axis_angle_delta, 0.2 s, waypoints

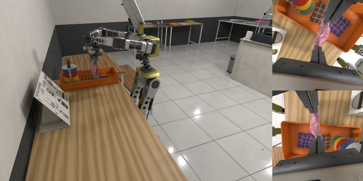R 472 -120 254, 4 25 -97, 97 22 9, 3. L 458 -25 256, 13 -17 -98, -97 -23 -9, 2. Base. Camera 707 1448 760, -35 -81 -48, -92 40 0

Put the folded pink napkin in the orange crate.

right position: 0.0 0.0 0.0; rotation: -0.26 0.20 -0.95 0.3; gripper: 0.1
left position: 0.0 0.0 0.0; rotation: -0.12 -0.08 -0.99 0.5; gripper: 0.4
base: 0.0 0.0 -5.8
